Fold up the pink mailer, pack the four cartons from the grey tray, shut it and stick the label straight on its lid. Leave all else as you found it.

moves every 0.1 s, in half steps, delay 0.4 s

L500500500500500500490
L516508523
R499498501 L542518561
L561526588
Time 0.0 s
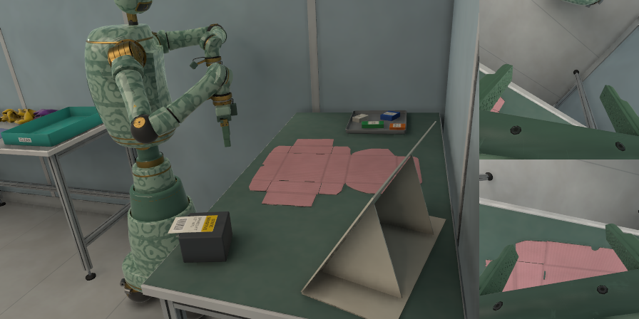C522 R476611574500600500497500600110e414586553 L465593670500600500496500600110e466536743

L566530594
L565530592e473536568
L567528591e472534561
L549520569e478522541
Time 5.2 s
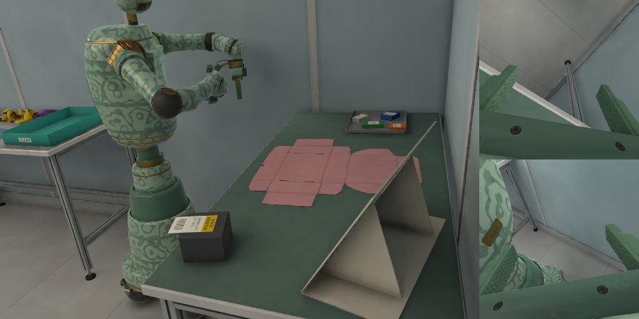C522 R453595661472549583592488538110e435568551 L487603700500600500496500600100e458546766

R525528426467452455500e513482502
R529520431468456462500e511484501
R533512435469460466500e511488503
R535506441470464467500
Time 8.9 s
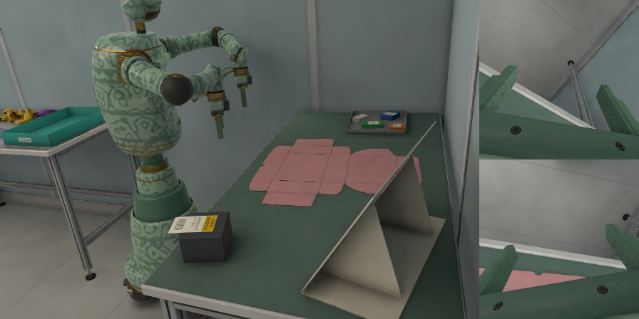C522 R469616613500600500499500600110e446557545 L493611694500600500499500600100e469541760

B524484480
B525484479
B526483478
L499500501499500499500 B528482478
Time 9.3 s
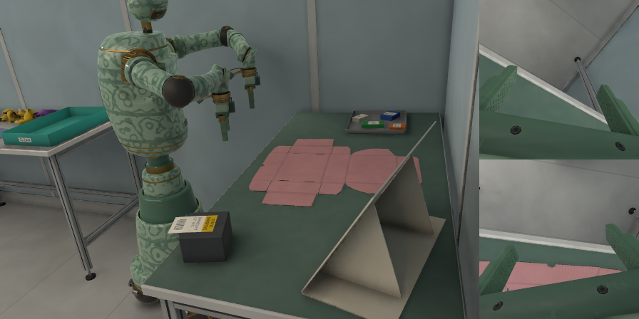C522 R474617604500600500503500600110e448557537 L502611684500600500504500600100e481541751

L500500500 B528482477
B528482477
B528482477
B528482477
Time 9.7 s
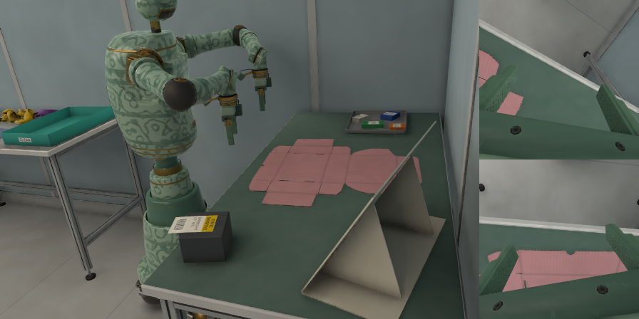C522 R481617592500600500510500600110e450557526 L513611669500600500510500600100e497541738

B528482477
B527482477
B526483478
B525484479
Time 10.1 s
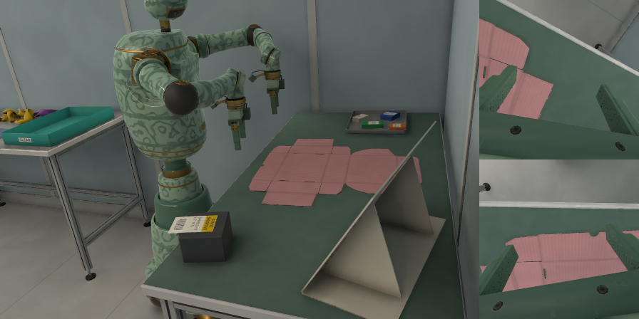C522 R488617577500600500517500599110e453557514 L525611652500600500517500599100e513541722

B524484481
B523485482
B521487483
B519488484
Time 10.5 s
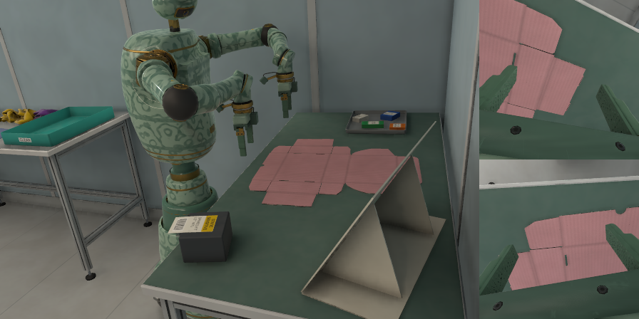C522 R493617562500600500523500597110e454557502 L536612635500600500523500597100e529541706

L499498501 B517489486
B515491488
B512492490
B510493492
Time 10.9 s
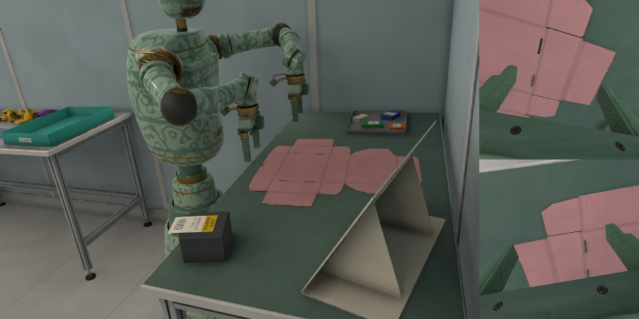C522 R497617550500600500529500596110e454557492 L544612620500600500529500596100e540541691

B508495494
B505497495
hold
hold
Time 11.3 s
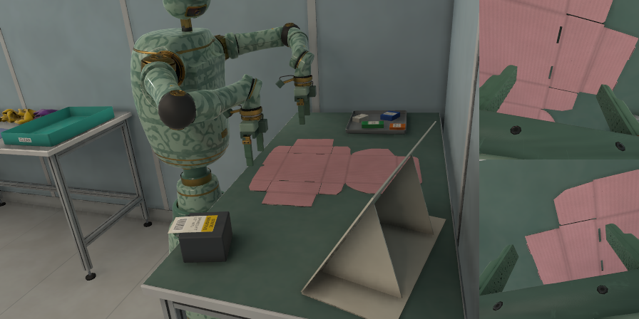C522 R499617542500600500532500595110e454557486 L548612610500600500532500595100e548541681

R486552494500500500460 L494512497500526500500
R478608488500498500460 L495528491500552500500
R481632491500498500460 L495536486500562500500
R489622499500498500460 L494534487500562500500
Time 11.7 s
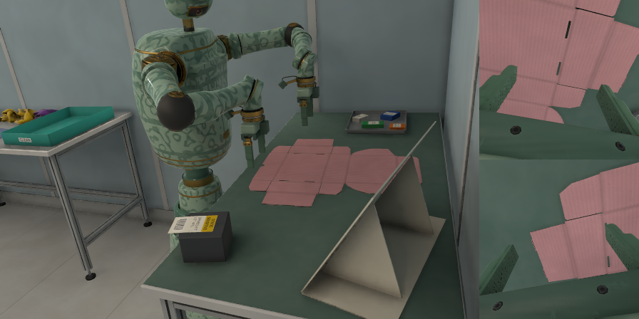C522 R500617539500600500534500594110e454557483 L550612606500600500534500594100e550541677

R493582504500500497460 L493534490500564500500
R496538504500500497470 L493534490500564500500
R499516501 L493534490500562500500
R500512500 L495534488499562499500
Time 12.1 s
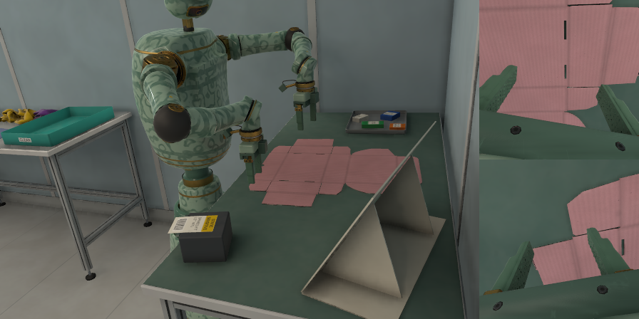C522 R497635537499600500533500594052e450566484 L549616604500600500560500580100e550546675

L495534488497562500500
L495536488500562500500
L494538487500562500500
L495542486500560500500
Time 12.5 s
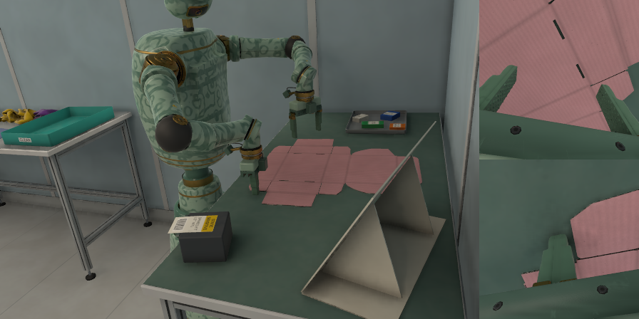C522 R496646537500600500533500595000e450572486 L548624602500600501590500543100e550554673

L496558490500552500500
L496570493500542500500
L497554497499524499500
L500530497499508499500
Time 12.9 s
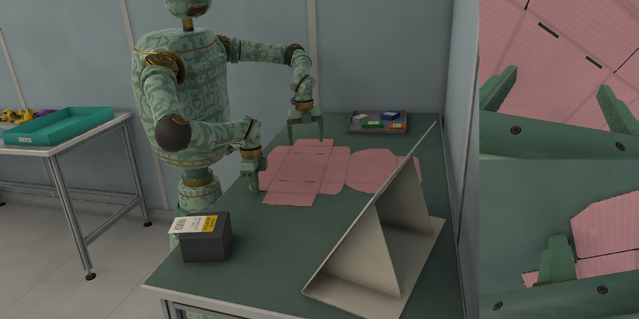C522 R496646537500600500533500595000e449572486 L546632599500600500600500498100e549562670

L501518499
L500516500
L500516500
hold
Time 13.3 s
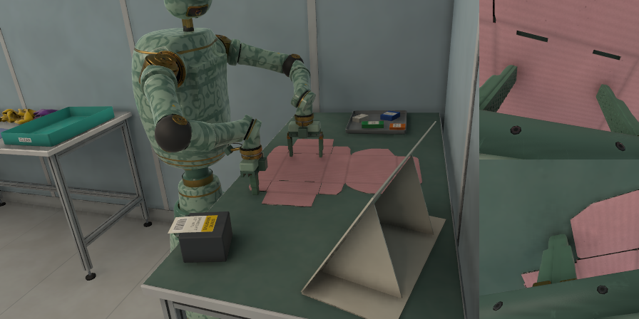C522 R496646537500600500533500595000e449572486 L545644598500600500595500468100e546571668

hold
R501510504
R502508511 L500514500
R504504516
R505502520
R506502513
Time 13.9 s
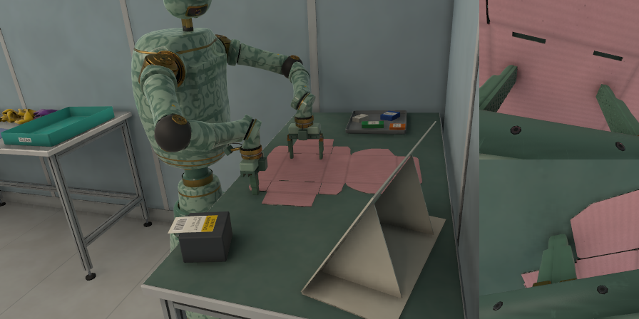C522 R496646537500600500533500595000e450572486 L546645598500600500594500467100e546572668

hold
hold
R505502506
R505502509
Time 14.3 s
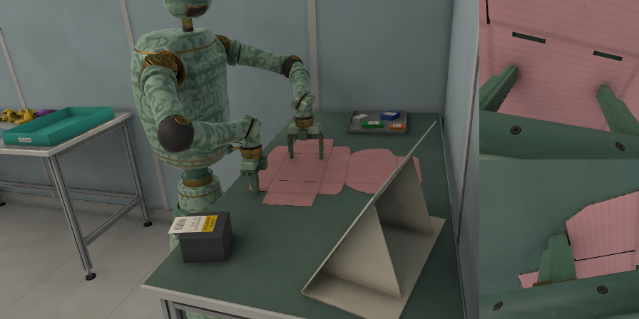C522 R496646539500600499533501595000e451572487 L546645598500600500594500467100e546572668

hold
hold
R505486509
R507470510
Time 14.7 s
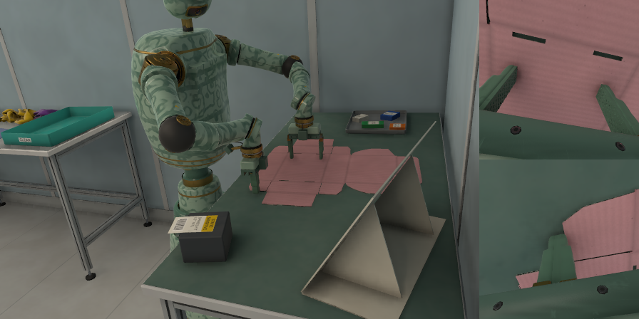C522 R496646540500600499533501594000e452573487 L546645598500600500594500467100e546572668

R508460515
R508460517
R510462523
R510466526
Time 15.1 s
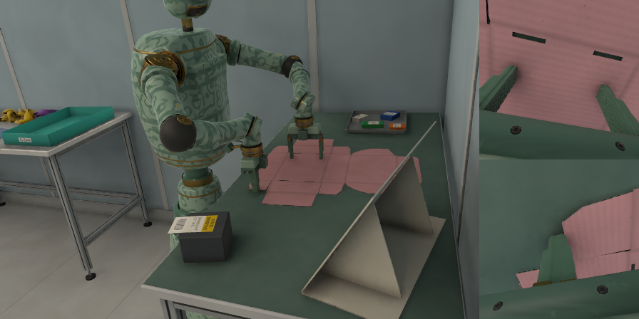C522 R496644540500600499533501595000e452572487 L546645598500600500594500467100e546572668

R513470529
R514474533
R515480535
R517488539
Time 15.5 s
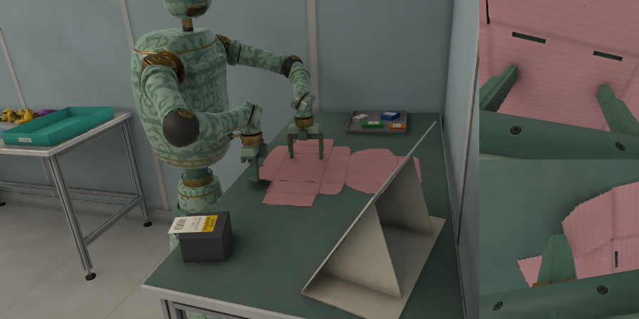C522 R497636543500600499533501594000e455569486 L546645598500600500594500467100e546572668

R514494539
R514496539
R516500545
R518506549500500500500
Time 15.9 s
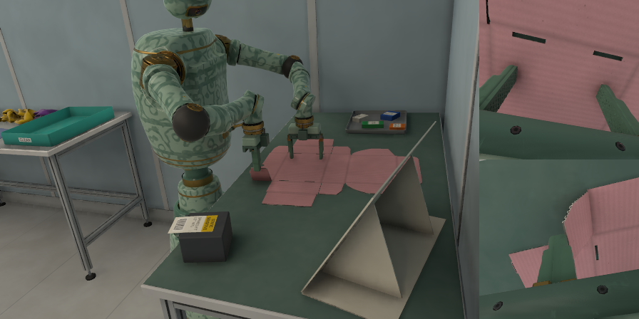C522 R500630549500600500533500594000e461567488 L546645598500600500594500467100e546572668

R519514550
R518518549
R516526545
R516532542
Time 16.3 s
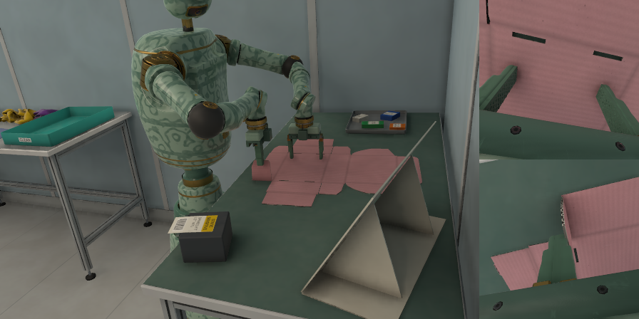C522 R503630559500600500533500594000e470568493 L546645598500600500594500467100e546572668

R513540535
R510544526
R505538517
R502526509
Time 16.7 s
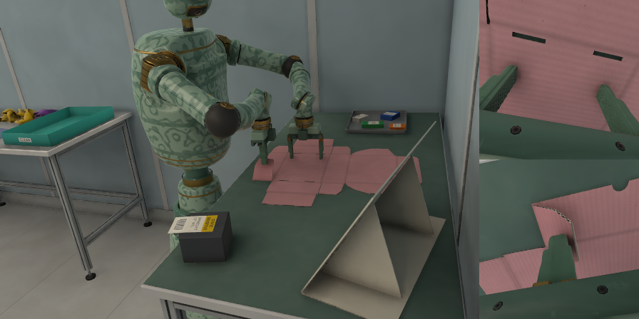C522 R506634569500600500533500594000e480571501 L546645598500600500594500467100e546572668

R501514501
R500500497
R496470484
R490442466
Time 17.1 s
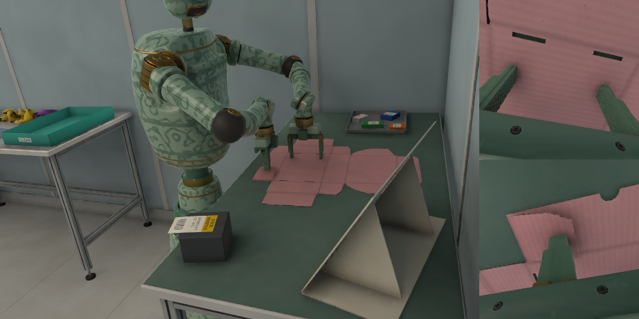C522 R508643574500600500533500594000e483578507 L546645598500600500594500467100e546572668

R484438447
R484450428
R500468405e432470437
R527486387e425480444
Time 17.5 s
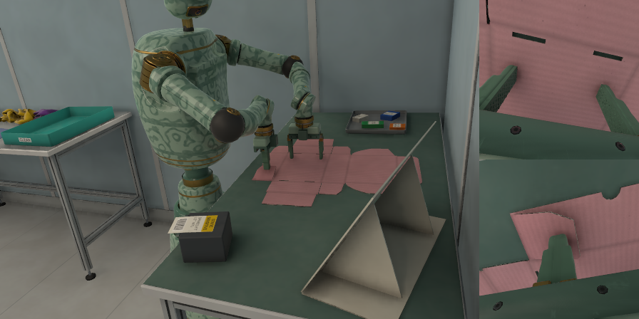C522 R507639572500600500533500594000e482577506 L546645598500600500594500467100e546572668

R564500393
R596508410
R613510419
R614510420
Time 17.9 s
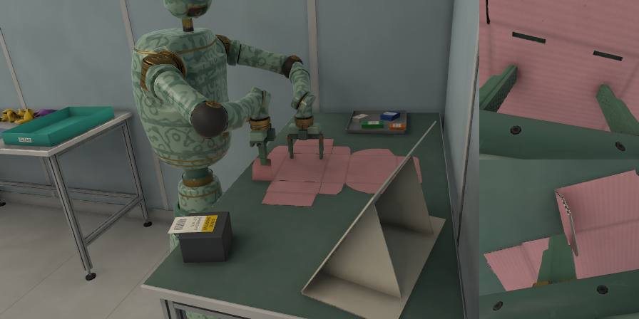C522 R506630555501600500533500594000e472568494 L546645598500600500594500467100e546572668

R614510420
R613516425
R592548443
R564578466
